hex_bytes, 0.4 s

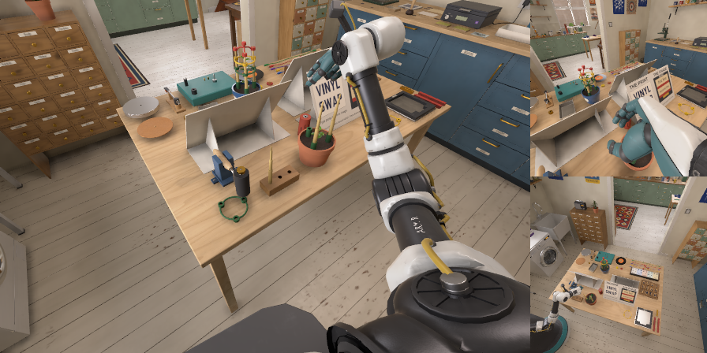R 135 309 652, -59 79 18, 31 1 95, 30, tips 15 24 124, 23 69 126, 6 70 125, -10 40 66, -21 39 59. Base. Head -27 47. Camera 671, 1 74 67, 100 -1 0

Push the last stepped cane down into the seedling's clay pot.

80D7CE7E17F98007FBAED80080080080080080080080080080080080080080080086B72989D800800
